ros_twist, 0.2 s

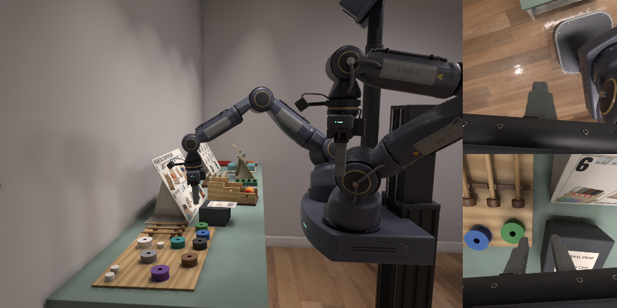R 572 -112 115, -7 -4 -100, 15 -99 2, 32. L 152 364 322, 0 0 -100, -34 -94 0, 0. Base. Camera 325 1040 444, 9 -99 -13, -100 -9 0

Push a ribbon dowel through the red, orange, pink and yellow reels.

right_twist: {linear: {x: 0.093, y: 0.123, z: -0.042}, angular: {x: 0.09, y: -0.25, z: -0.37}}
right_gripper: {position: 0.032}
left_twist: {linear: {x: 0.001, y: 0.003, z: -0.001}, angular: {x: 0.00, y: 0.00, z: 0.00}}
left_gripper: {position: 0.000}
cmd_vel: {linear: {x: 0.000, y: 0.000}, angular: {z: 0.00}}
